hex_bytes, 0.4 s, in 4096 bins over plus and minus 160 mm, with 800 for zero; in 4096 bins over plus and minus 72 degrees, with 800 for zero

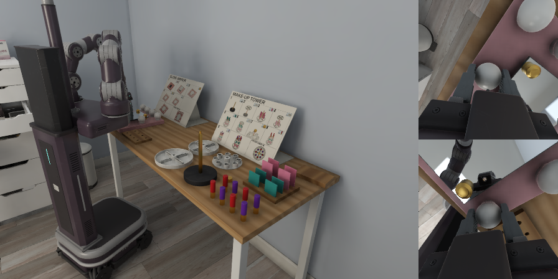R -510 542 1523, 1 100 0, 98 -1 22, 43. L -560 546 1777, 10 98 17, 87 -1 -49, 44. Base. Camera 600, 0 40 92, 100 -1 0

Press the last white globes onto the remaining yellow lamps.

7FC80C81E800800800A417FB8017FB800800800A3C800800800
